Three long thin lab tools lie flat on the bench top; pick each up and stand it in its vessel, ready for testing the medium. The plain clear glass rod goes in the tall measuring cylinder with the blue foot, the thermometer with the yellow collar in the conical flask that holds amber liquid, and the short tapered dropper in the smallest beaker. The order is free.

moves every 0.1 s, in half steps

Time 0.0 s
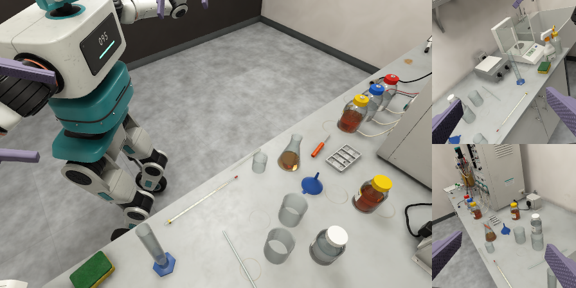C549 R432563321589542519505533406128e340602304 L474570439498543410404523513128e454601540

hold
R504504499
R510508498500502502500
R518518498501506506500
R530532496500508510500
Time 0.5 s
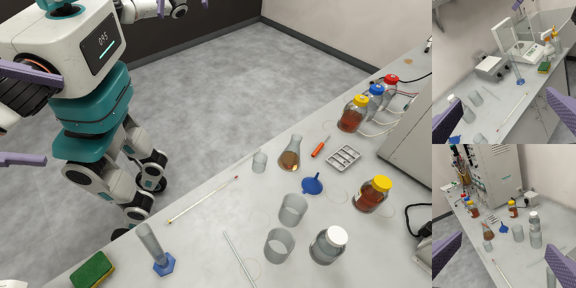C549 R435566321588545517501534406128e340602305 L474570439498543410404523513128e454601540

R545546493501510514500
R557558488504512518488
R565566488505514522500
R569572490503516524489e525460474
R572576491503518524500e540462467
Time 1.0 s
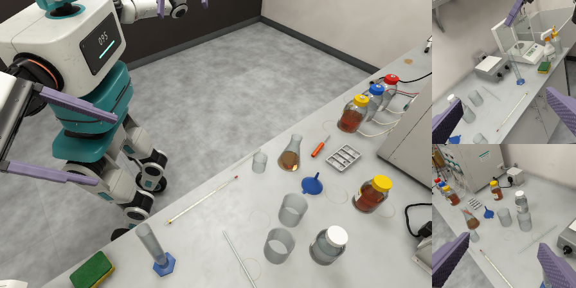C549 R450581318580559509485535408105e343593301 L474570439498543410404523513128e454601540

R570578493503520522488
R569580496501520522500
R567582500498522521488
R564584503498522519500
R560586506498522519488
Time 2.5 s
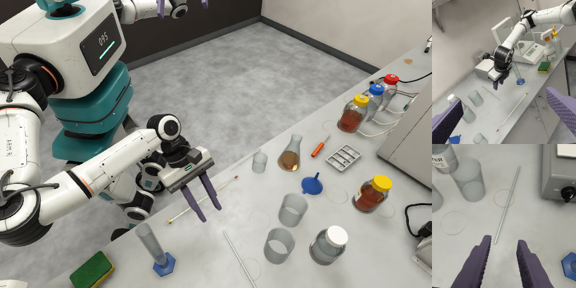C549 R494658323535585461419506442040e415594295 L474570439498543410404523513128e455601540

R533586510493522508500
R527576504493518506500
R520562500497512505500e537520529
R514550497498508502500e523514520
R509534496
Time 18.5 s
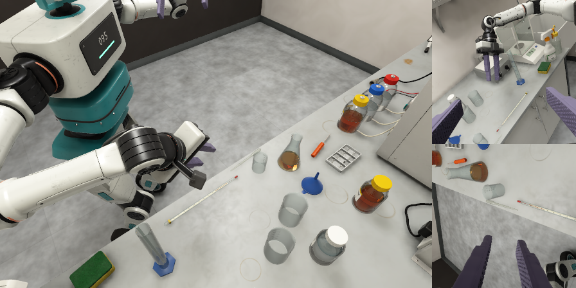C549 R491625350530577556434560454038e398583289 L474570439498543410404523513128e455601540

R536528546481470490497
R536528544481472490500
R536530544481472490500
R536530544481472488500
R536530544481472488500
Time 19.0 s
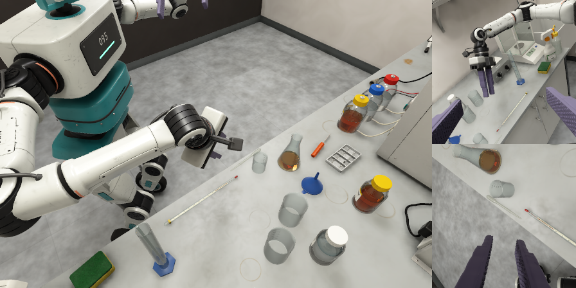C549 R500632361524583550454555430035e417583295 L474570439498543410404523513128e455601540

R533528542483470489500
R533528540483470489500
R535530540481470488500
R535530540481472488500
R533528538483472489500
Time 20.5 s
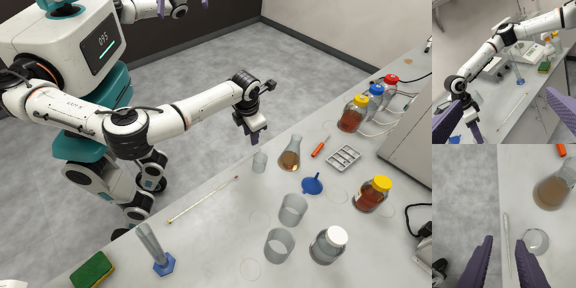C549 R528657393516596521546511412035e455586333 L474570439498543410404523513128e455601540

R526530525486474493500
R523530522487478495500
R518528517491482494500
R515526513493486495500
R509522506495490497500
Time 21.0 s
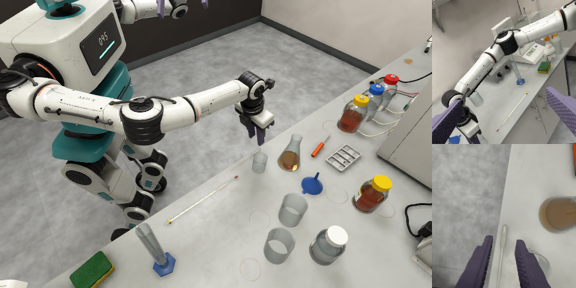C549 R533665398517597514562501421035e459589345 L474570439498543410404523513128e455601540

R505516503
R502508500
R500502500500500500500
hold
hold
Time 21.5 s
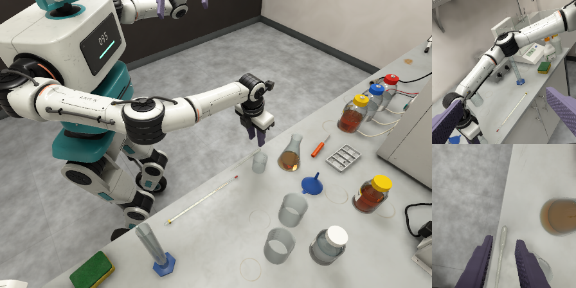C549 R533667398518597514563500422035e460591347 L474570439498543410404523513128e455601540

R502504502500500500494
R505512503500500500489
R507524505
R508534507
R508540507
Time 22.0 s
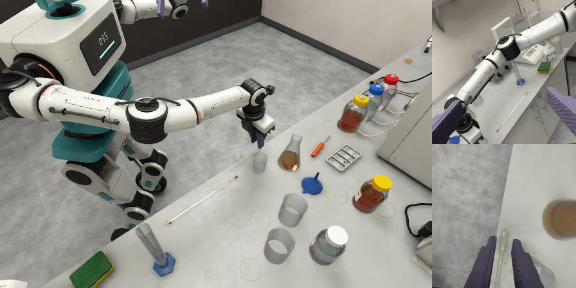C549 R534673399517598514563500422024e460593350 L474570439498543410404523513128e455601540

R508542507
R508540507
R505536505
R502530502
R502522502
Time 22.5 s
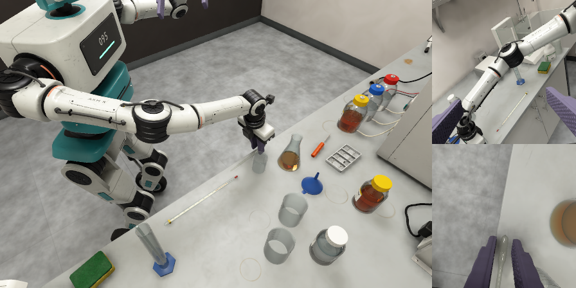C549 R536682400517597514563500422024e460599355 L474570439498543410404523513128e455601540

R500514500
R500510500
hold
hold
hold
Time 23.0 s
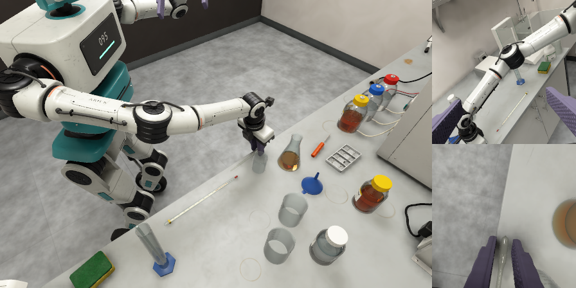C549 R536684400517597514563500422024e460600356 L474570439498543410404523513128e455601540

R500498500500500500494
hold
R500500500
hold
hold
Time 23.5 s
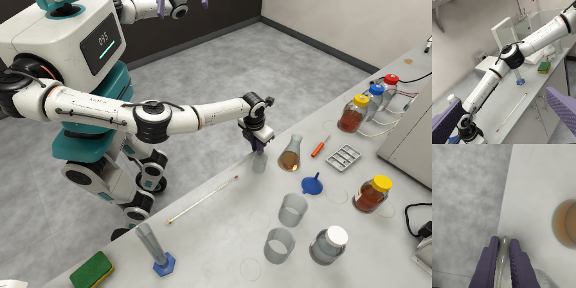C549 R536684400517597514563500422018e460600356 L474570439498543410404523513128e455601540

hold
R500500500500500500492
hold
hold
hold
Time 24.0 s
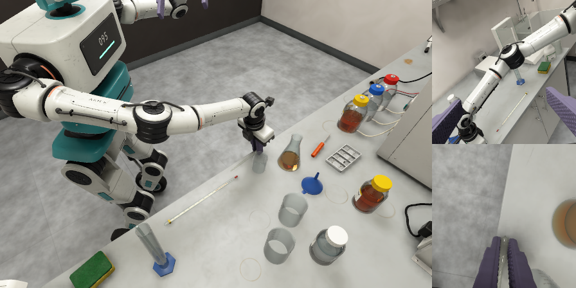C549 R536684400517597514563500422013e460600356 L474570439498543410404523513128e455601540

R500500500500500500497
hold
hold
R500492500
R500482500502498500500
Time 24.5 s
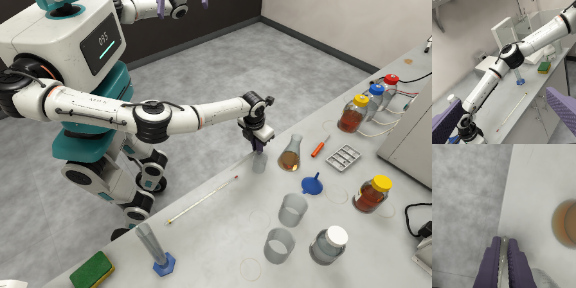C549 R536683400517597514563500422013e460600356 L474570439498543410404523513128e455601540

R498466502505496497500
R493454508511494494500
R492448510516494490500
R490448510522492487500
R486448509525488483500
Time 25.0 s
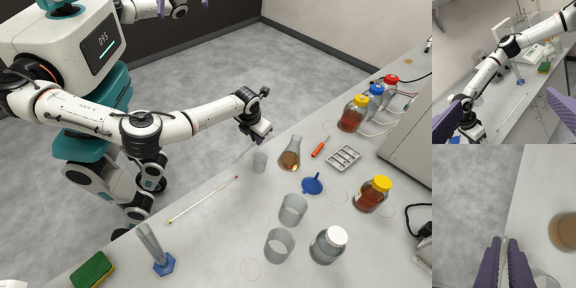C549 R534672402524593527567504426013e458596342 L474570439498543410404523513128e455601540

R485442507528486480500
R484438503528486480500
R487436499528488480500
R493432495528488480500
R498428492528486480500
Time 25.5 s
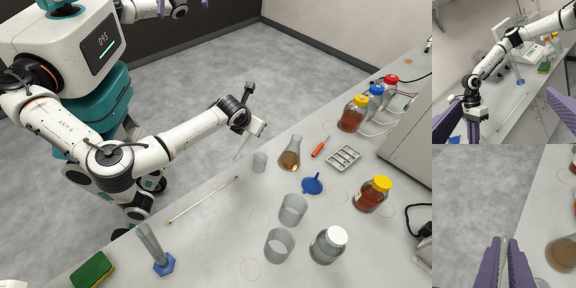C549 R531652402537575555578507437013e447597321 L474570439498543410404523513128e455601540

R502430491528486480500
R506432491528486480500
R510440488528486480500
R514448487528486480500
R518456486528488480500
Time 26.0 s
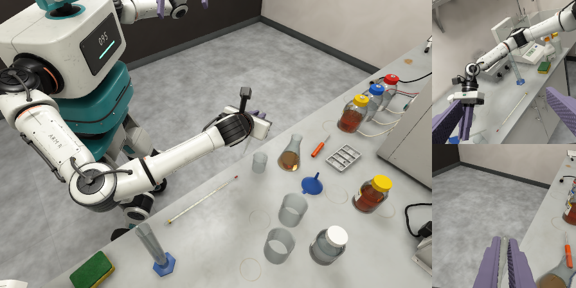C549 R533635399541549577586506450013e439604314 L474570439498543410404523513128e455601540

R521464485528488478500
R524478487525490481500
R522488487521492483500
R518492490517494484500
R514496491514496487500
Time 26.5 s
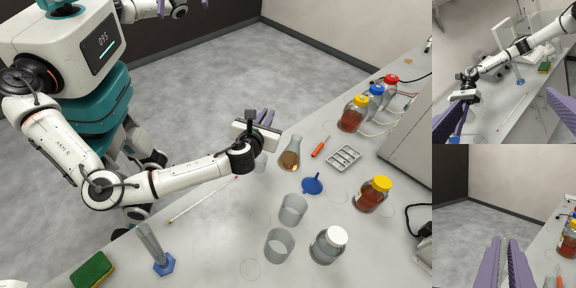C549 R539630395540525588591501458013e438615319 L474570439498543410404523513128e455601540

R511500494509498492500
R507500496505498495500
hold
hold
hold
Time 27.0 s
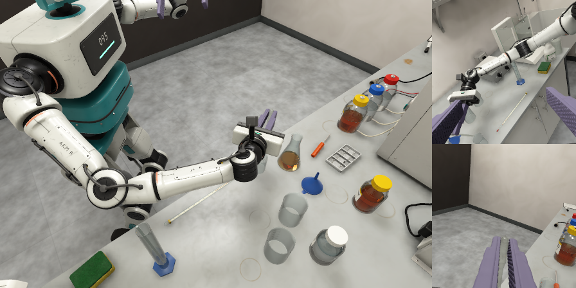C549 R540630394540521589591500459013e439617321 L474570439498543410404523513128e455601540

R500506500
R500512500498500500500
R500520502496500501500
R500524502496500501500
R500526500496500501500
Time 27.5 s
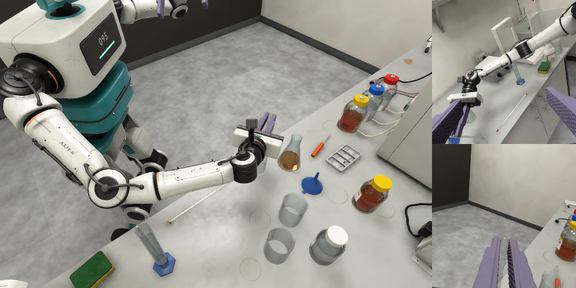C549 R540635395540523589591499459013e439618322 L474570439498543410404523513128e455601540

R500524498
R499526496
R499530494
R496536493
R496538491
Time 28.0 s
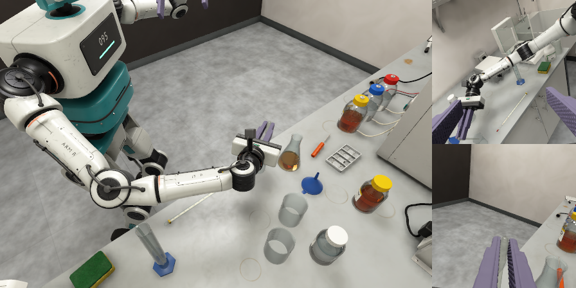C549 R540642393540524589591499459013e439621323 L474570439498543410404523513128e455601540

R496538493
R496534493
R497528495
R497522495
R499514496
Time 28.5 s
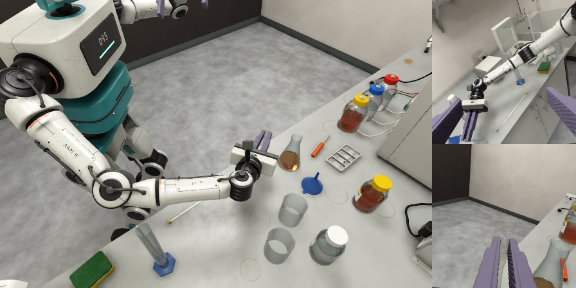C549 R539651391540524589591499459013e438624325 L474570439498543410404523513128e455601540

R500508498
hold
hold
hold
R500500500500500500533
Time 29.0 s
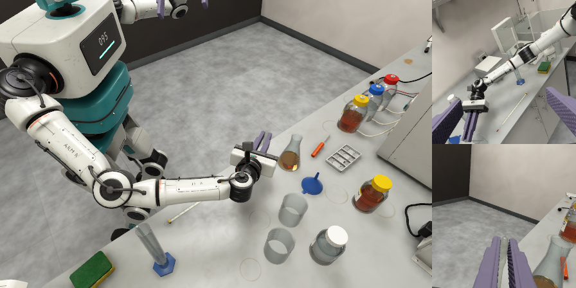C549 R539652391540524589591499459013e438624326 L474570439498543410404523513128e455601540

hold
hold
hold
hold
hold
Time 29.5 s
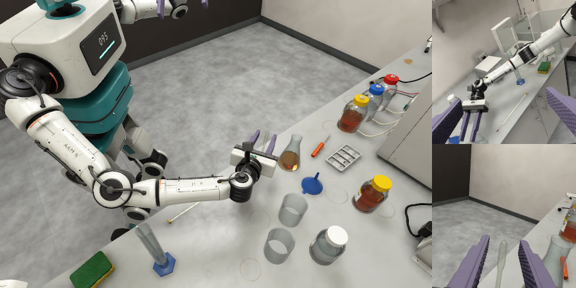C549 R539652391540524589591499459046e438624326 L474570439498543410404523513128e455601540

hold
hold
R502492502
R504482501500500502500
R508470509497498505500
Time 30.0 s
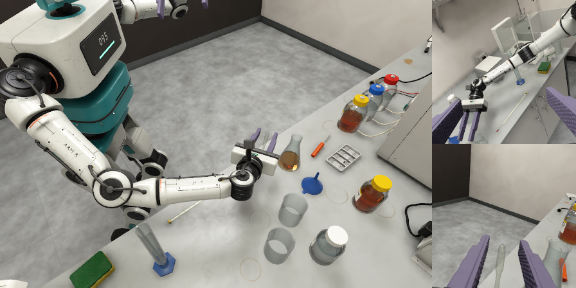C549 R539649392539524589591500459046e438624325 L474570439498543410404523513128e455601540

R513462516493498508500
R521460524490498512500
R523460530487498517500
R518466527481500518500
R510476518475506519500
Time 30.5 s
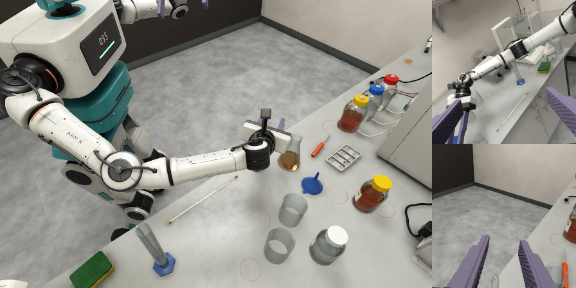C549 R544639398534541585591508460046e447612328 L474570439498543410404523513128e455601540

R497484507474510520500
R487490497474514520500e502442473
R477498486473516518500
R468502476473518516500
R459506468475518516500
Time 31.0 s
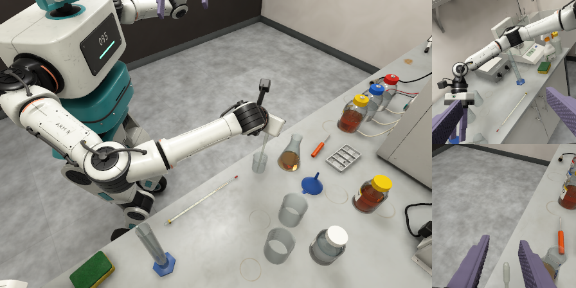C549 R539638395536566566583510444046e447597321 L474570439498543410404523513128e455601540

R449510460475520516497
R441516451475520516500
R433520445475520516500
R426524438476522513500
R421526435478520513500
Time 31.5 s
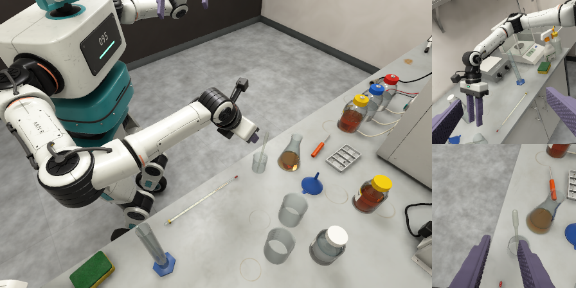C549 R523642382538582543570505429043e437587308 L474570439498543410404523513128e455601540

R419530433482518512500
R419534433484514510500
R421536435488512509500
R423538436489510508497
R424542438491508508500
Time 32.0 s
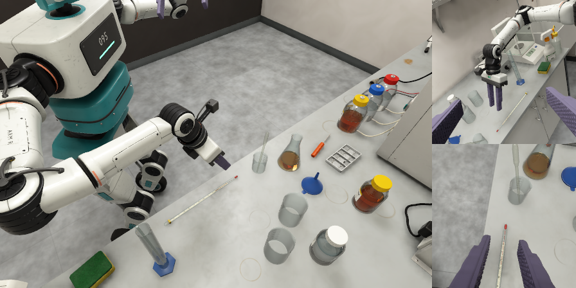C549 R499652362536590524559499419043e421586297 L474570439498543410404523513128e455601540

R426544438493506506500
R430550441495502505500
R436552446
R446554456500498502500
R458554466502496502500
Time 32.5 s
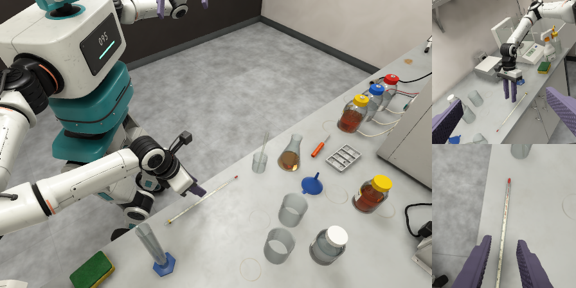C549 R481666348533592522558498419040e401588290 L474570439498543410404523513128e455601540

R473548479
R485542487502498502500
R495530495
R500518498e506498501
hold
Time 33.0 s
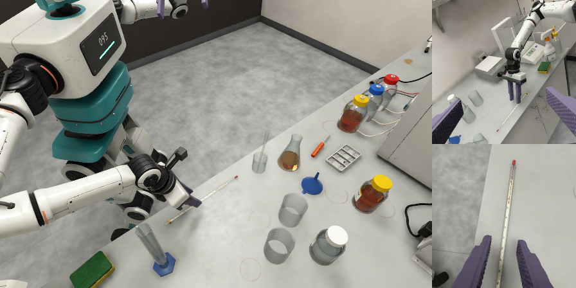C549 R478675345532592524559500419040e397590289 L474570439498543410404523513128e455601540

hold
R500500502
hold
R500502500500500500496
R502506502
